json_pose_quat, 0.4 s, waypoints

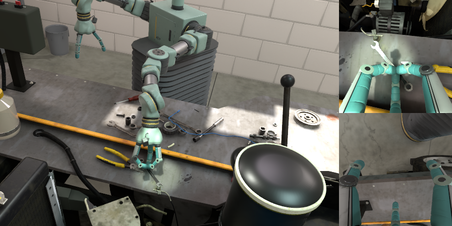R 507 -106 122, 0 0 -100, 0 100 0, 142, tips 0 -82 147, 71 41 147, -71 41 147. L 666 595 -9, 31 37 -87, 92 -35 18, 0, tips 0 9 134, 6 -2 133, -6 -3 134. Camera 1146 1161 796, -56 -57 -60, -75 65 9
{"right": {"position": [0.507, -0.106, 0.122], "rotation": [0.001, -0.001, -1.000, 0.001], "gripper": 0.142, "thumb": [0.000, -0.082, 0.147], "index": [0.071, 0.041, 0.147], "middle": [-0.071, 0.041, 0.147]}, "left": {"position": [0.666, 0.595, -0.009], "rotation": [0.061, -0.785, -0.566, -0.243], "gripper": 0.000, "thumb": [0.000, 0.009, 0.134], "index": [0.006, -0.002, 0.133], "middle": [-0.006, -0.003, 0.134]}}

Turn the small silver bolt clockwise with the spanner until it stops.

{"right": {"position": [0.508, -0.106, 0.122]}, "left": {"position": [0.664, 0.584, -0.001], "rotation": [0.032, -0.730, -0.648, -0.214], "gripper": 0.027, "thumb": [0.000, 0.021, 0.133], "index": [0.019, -0.010, 0.133], "middle": [-0.019, -0.011, 0.133]}}
